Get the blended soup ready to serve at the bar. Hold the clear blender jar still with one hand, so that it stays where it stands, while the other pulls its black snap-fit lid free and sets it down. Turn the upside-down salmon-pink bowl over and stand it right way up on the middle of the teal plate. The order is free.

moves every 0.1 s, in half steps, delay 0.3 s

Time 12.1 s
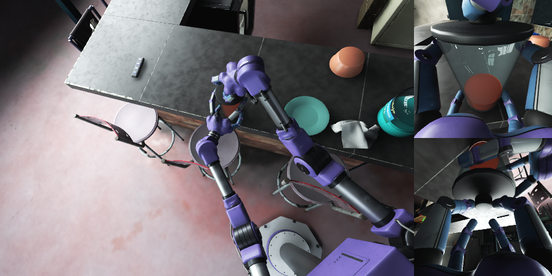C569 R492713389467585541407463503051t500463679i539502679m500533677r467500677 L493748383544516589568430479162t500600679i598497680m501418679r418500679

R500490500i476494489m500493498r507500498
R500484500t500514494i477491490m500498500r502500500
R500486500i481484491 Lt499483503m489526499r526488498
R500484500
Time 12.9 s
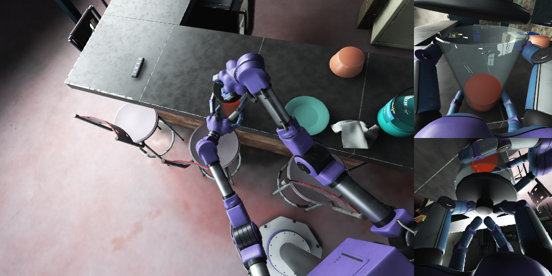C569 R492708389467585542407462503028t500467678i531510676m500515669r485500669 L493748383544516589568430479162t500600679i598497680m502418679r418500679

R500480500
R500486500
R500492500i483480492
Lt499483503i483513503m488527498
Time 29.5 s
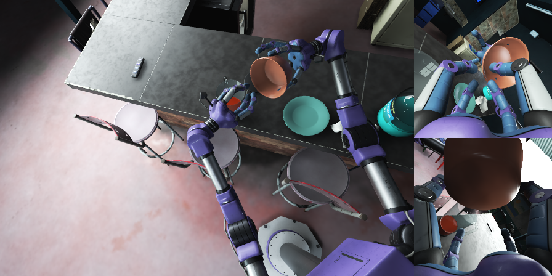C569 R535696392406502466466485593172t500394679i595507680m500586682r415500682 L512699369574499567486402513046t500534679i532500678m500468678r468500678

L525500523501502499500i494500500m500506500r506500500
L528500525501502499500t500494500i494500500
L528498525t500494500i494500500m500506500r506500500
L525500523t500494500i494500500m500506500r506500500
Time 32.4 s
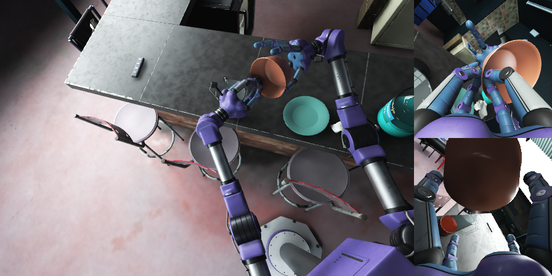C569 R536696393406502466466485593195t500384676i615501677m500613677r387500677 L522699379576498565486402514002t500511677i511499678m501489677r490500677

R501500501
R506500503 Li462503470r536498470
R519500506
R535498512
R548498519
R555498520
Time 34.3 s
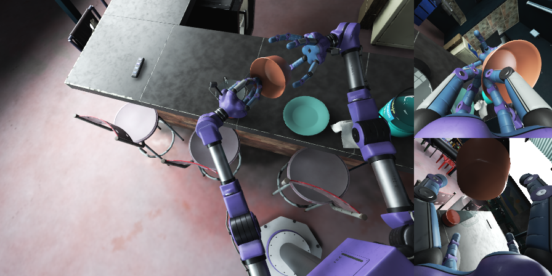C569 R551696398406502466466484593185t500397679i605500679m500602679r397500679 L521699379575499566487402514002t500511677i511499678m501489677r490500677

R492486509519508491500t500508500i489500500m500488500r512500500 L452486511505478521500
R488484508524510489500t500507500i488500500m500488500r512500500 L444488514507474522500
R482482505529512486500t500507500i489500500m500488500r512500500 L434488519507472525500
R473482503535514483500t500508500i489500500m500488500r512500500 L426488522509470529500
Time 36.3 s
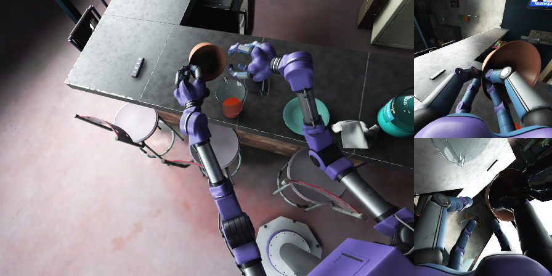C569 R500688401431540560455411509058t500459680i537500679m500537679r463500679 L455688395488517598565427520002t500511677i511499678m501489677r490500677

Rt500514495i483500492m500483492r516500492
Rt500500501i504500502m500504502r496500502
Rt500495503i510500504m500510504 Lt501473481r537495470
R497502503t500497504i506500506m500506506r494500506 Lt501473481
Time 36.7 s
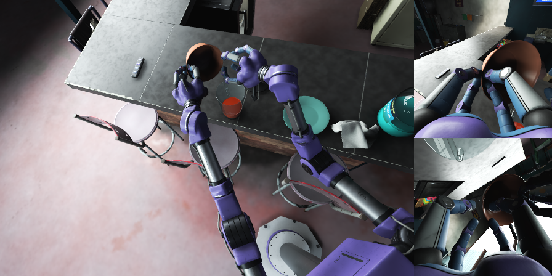C569 R496689399435539565450413502041t500468677i529500677m500529676r471500676 L453688395486517597566428522002t500511678i511499678m501489677r490500677

R493506507t500503501m500499502 Lt501473480
R488510513t500505500r505500500 Lt501474480
R480514519497498500500t500505500i494500500m500494500r506500500 Lt501474480
R476516524t500505500i494500500m500494500r506500500 Lt501474480i462507469
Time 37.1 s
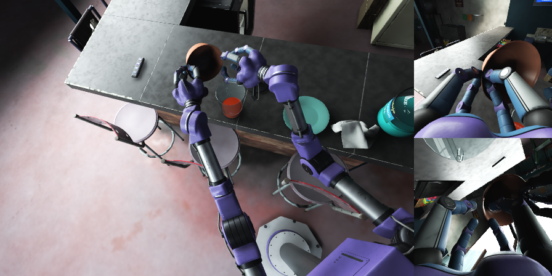C569 R496689400435539565450413502043t500468679i531500679m500531679r469500679 L453688395486517597566428522002t500511678i511499678m501489677r490500677

R476516524t500505500i494500500m500494500r506500500 Lt501474481
R477514522t500505500i493500499m500494499r506500499 Lt501474481
R480512519t500505500i493500499m500494499r506500499 Lt501474481
R485510513t500505500i494500500m500494500r505500500 Lt501474481
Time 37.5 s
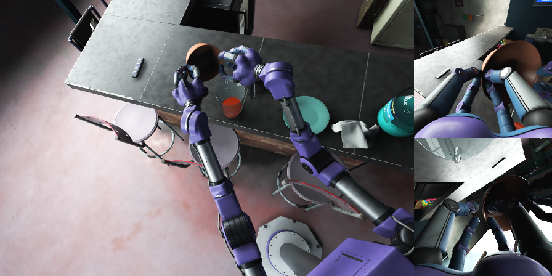C569 R491692404434540564450413503030t500475679i524500680m500524679r476500679 L453688395486517597566428523002t500511677i511499678m501489677r490500677

R490506508t500505500i495500500m500495500r505500500 Lt501474481
R494502503t500505500i494500500m500495500r505500500 Lt501474481
R497502503t500505500i494500500m500500499r505500500 Lt501474481
Rt500505500i494500500r505500500 Lt501473481
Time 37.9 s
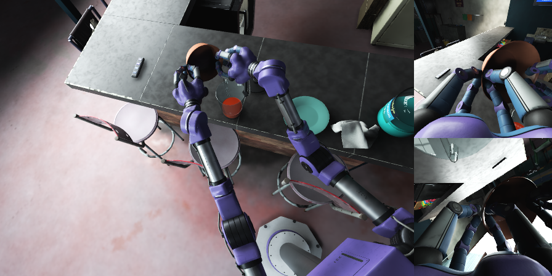C569 R487695408434540564450413503017t500481679i517500679m500518679r482500679 L453688395486517597566428523002t500511677i511499678m501489677r490500677

Rt500501499i497499498m500498499r502500499 Lt501473481
Rt500510493i482499488m500482491r517500489 Lt501473481
Rt500520486i468498476m500468480r531500477 Lt501473481
Rt500527480i460498466m499461470r539500467 Lt501473480
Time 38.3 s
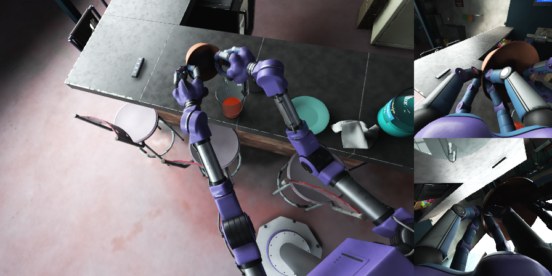C569 R487695409434540564450413503011t500486680i513501681m500517678r486500680 L453688395486517597566428523002t500511678i511500678m501489677r490500677

Rt500526482m499464472r538501469 Lt502473480
Rt500525482i461499468r536501470 Lt502473480
Ri462499469 Lt502473480m496537471
Ri462498469 Lt502473480
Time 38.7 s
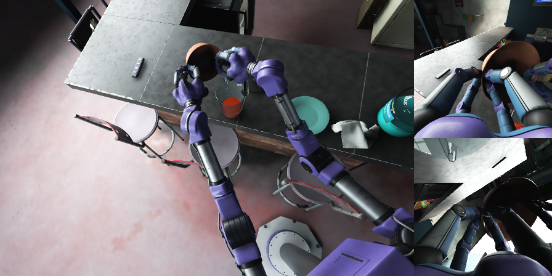C569 R487695409434540564450413503003t500489677i510501678m501511677r490499677 L453688395486517597566428522002t500511678i511500678m501489677r490500677

Lt501486491i479504487m498520487r520497487
Lt500499500i499500500m500501500r501500500
Lt500502500i502500500m500498500r498500500
Lt500504499i504500499m500496499r496500499
Lt500510499i510501499m499490499r489499499
Lt500517500i515501500m499483500r482499500
Lt500514501m499486501r485499501
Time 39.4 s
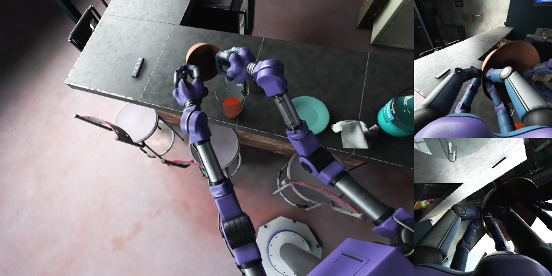C569 R487695409434540564450413503003t500489677i510501678m501511677r490499677 L453688395486517597566428522009t500514678i514499678m501486678r487501678

Ri462497469m498466473r536502471 Lt500506501i508500501m499492501r492500501
Lm500498501r498500501
Lm500500501
L501500499
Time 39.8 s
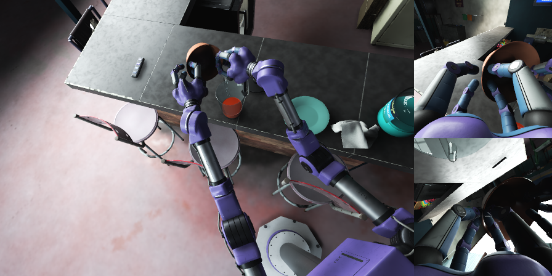C569 R487695409434540564450413503003t500489677i510501678m501511677r490499677 L453688395486517597566428522039t500530678i528500678m500471678r471500678

L501498496
Ri462496468 L502496489
L507494477
R506500500497500500500 L505494462
R518502500493502502500 L499490445
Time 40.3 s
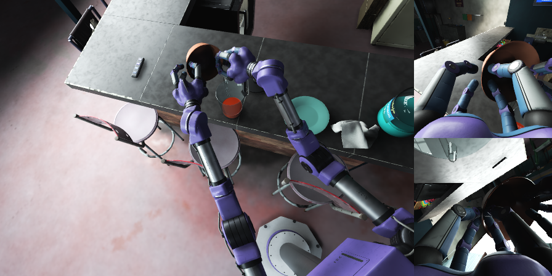C569 R487695409434540564450413503003t500489677i510501678m501511677r490499677 L453688394486517597566428522038t500529679i528500678m500471679r471500679

R538502499485504505500 L485492436501500499500
R561504501475508507500 L470494438501498496500
R582504502467512510500 L455496446500498494500
R600504499461514510500 L442496453503498494500
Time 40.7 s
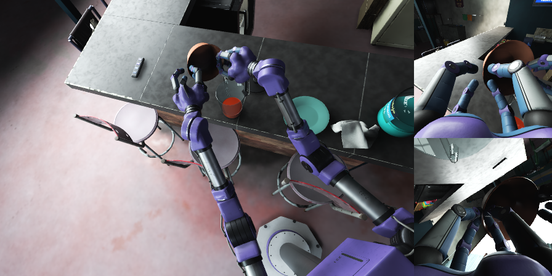C569 R490695408434542563451413507003t500489677i510501678m501511676r490499677 L454686385486517597566428522038t500529679i528500678m500471679r471500679

R610500494461514510500i462495468m497465473 L443498462503498494500
R613498494462516509500 L458498472
R613496494464516510500 L475496483500500497500
R614494493464516510500 L485500492
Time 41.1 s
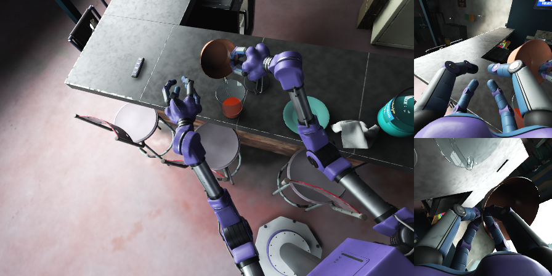C569 R508696408436551558460414532003t500489677i510501678m501511676r490499677 L444686373485516597562425522038t500529679i528500678m500471679r471500679

R614492493465516512500
R614490490467516513500 L500500500
R613490486467516516500
R612492483465516517500t501524482i461494468
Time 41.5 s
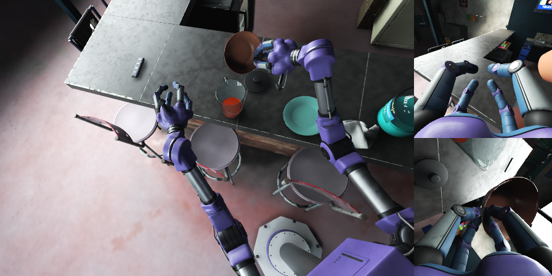C569 R532696406438560551472423557003t500488677i510500678m501511677r490499677 L439685370485517597561424522038t500529679i528500678m500471679r471500679

R609498475461518519500
R606506466458522519500
R594522456457526515500
R580536448457528509500
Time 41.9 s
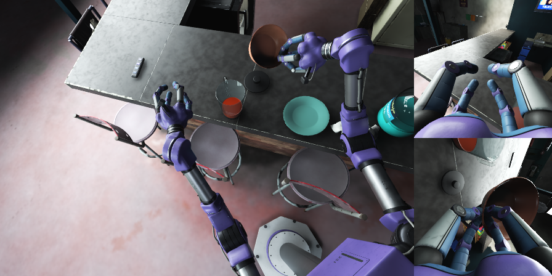C569 R556694402437564544490437577003t500488677i510500678m501511677r490498677 L439685370485516597561424522038t500529679i528500678m500471679r471500679

R562552440458528505500
R545568435460530499500
R533578433463530493500
R524584432467530489500t501525483i461493468
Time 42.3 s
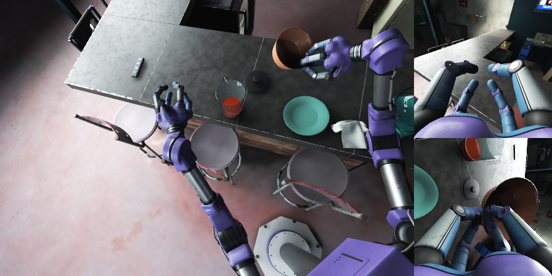C569 R574700391438569537513462592003t500488677i510500678m501511676r490498677 L439685370485516597561424522038t500529679i528500678m500471679r471500679

R519588431472528486500
R516590431478528483500
R516588431481528483500
R515586430484526482500
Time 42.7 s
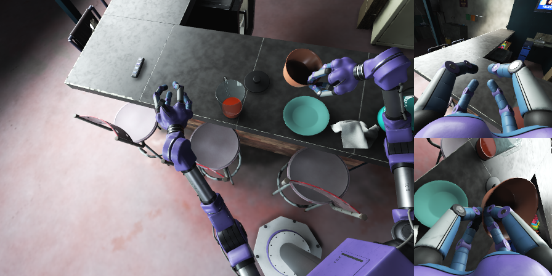C569 R581717377450580533534483593003t500488677i510500678m501510676r490498677 L439685370485516597561424522038t500529679i528500678m500471679r471500679

R516580431485524484500t501525482i461493467r535504471
R515572436489522485500
R513556447492518488500
R509538463494512492500
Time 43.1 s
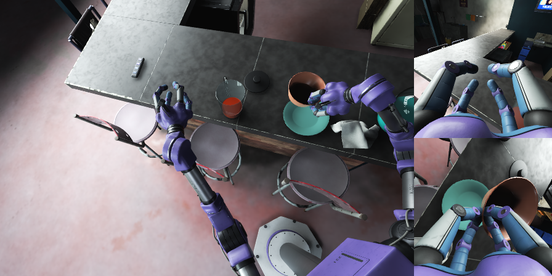C569 R585735362466589531550489586003t500488677i510500678m501510676r490498677 L439685370485516597561424522038t500529679i528500678m500471679r471500679

R507522480494506495500
R505508491497502497500
hold
hold
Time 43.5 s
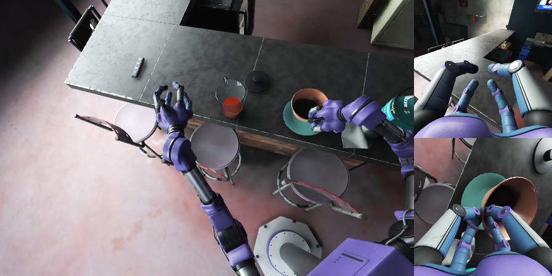C569 R587746352477592530560489580003t500488677i510500678m501510676r490498677 L439685370485517597561424522038t500529679i528500678m500471679r471500679

Rt501525482i461492467m496466473
R500506500
R500512500500502500500t501525482i461491467
R499522499500506503500t501525482
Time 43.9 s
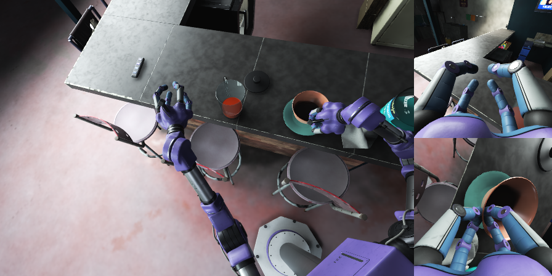C569 R588747351478593529560489579003t500488677i510500678m501510676r490498677 L439685370485517597561424522038t500529679i528500678m500471679r471500679

R497530500502506504500t501525482
R497532500503506503500t501525482
R497530500t501525482
R496526499t501525482r535504472
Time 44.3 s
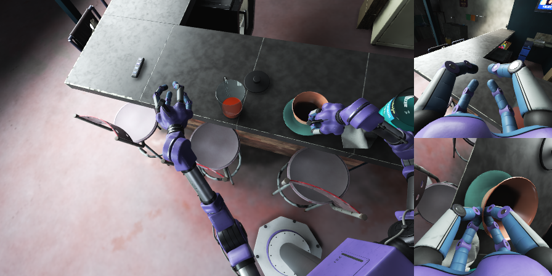C569 R587750351478593530562490578003t500488677i510500678m501510676r490498677 L439685370485517597561424522038t500529679i528500678m500471679r471500679

R499520499t501526482m496467473
R500514500t501526482
R500510500t501526482
Rt501526481
